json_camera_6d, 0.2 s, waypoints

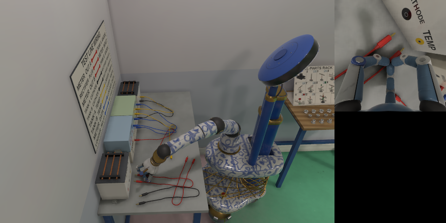R -137 363 1356, -48 64 60, -30 -76 57, 5, tips 0 -11 132, 10 6 130, -7 5 133. Base. Camera 1134, -3 -78 -63
{"arm": {"position": [-0.137, 0.363, 1.356], "rotation": [-0.823, -0.090, -0.561, -0.305, -0.764, 0.569], "gripper": 0.005, "thumb": [0.000, -0.011, 0.132], "index": [0.010, 0.006, 0.130], "middle": [-0.007, 0.005, 0.133]}, "base": [0.000, 0.000, 0.000]}

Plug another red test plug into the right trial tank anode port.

{"arm": {"position": [-0.137, 0.365, 1.357], "rotation": [-0.823, -0.089, -0.561, -0.305, -0.763, 0.569], "gripper": 0.000, "thumb": [0.000, -0.006, 0.129], "index": [0.007, 0.004, 0.129], "middle": [-0.001, 0.001, 0.128]}, "base": [0.000, 0.000, 0.000]}
